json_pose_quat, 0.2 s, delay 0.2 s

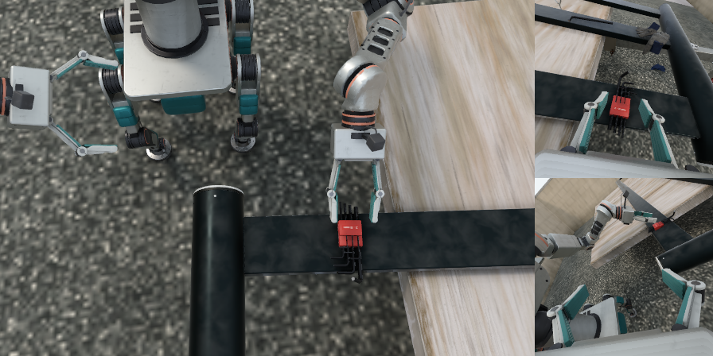R 504 -61 266, -10 86 -50, 93 -10 -35, 144. L 707 377 110, 76 -8 -64, -11 -99 0, 68. Camera 1015 174 1071, -39 4 -92, 11 99 -1
{"right": {"position": [0.504, -0.061, 0.266], "rotation": [0.434, -0.698, -0.512, -0.250], "gripper": 0.144}, "left": {"position": [0.707, 0.377, 0.110], "rotation": [0.022, 0.905, -0.048, 0.423], "gripper": 0.068}}

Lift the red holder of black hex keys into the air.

{"right": {"position": [0.505, -0.061, 0.266]}, "left": {"position": [0.725, 0.376, 0.070]}}
